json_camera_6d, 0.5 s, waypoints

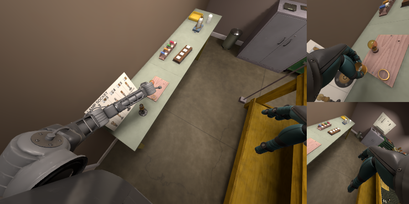R 300 75 275, 0 43 91, 57 -74 35, 96, tips 15 -12 123, 21 106 124, 4 106 125, -13 107 122. L -56 -95 888, 0 43 90, 41 82 -39, 28, tips 15 -22 125, 24 -65 126, 6 -66 125, -10 -41 58. Base. Camera 1747, 0 -43 -91
{"right": {"position": [0.300, 0.075, 0.275], "rotation": [-0.823, -0.514, 0.241, 0.568, -0.745, 0.350], "gripper": 0.096, "thumb": [0.015, -0.012, 0.123], "index": [0.021, 0.106, 0.124], "middle": [0.004, 0.106, 0.125], "ring": [-0.013, 0.107, 0.122]}, "left": {"position": [-0.056, -0.095, 0.888], "rotation": [0.910, -0.374, 0.178, 0.414, 0.824, -0.387], "gripper": 0.028, "thumb": [0.015, -0.022, 0.125], "index": [0.024, -0.065, 0.126], "middle": [0.006, -0.066, 0.125], "ring": [-0.010, -0.041, 0.058]}, "base": [0.000, 0.000, 0.000]}

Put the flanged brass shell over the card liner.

{"right": {"position": [0.300, 0.075, 0.275], "rotation": [-0.823, -0.514, 0.242, 0.568, -0.744, 0.351], "gripper": 0.096, "thumb": [0.015, -0.012, 0.123], "index": [0.021, 0.106, 0.124], "middle": [0.004, 0.106, 0.125], "ring": [-0.013, 0.107, 0.122]}, "left": {"position": [-0.079, -0.045, 0.782], "rotation": [0.953, -0.274, 0.131, 0.304, 0.861, -0.407], "gripper": 0.014, "thumb": [0.017, -0.039, 0.121], "index": [0.023, -0.054, 0.123], "middle": [0.006, -0.061, 0.123], "ring": [-0.010, -0.041, 0.057]}, "base": [0.000, 0.000, 0.000]}
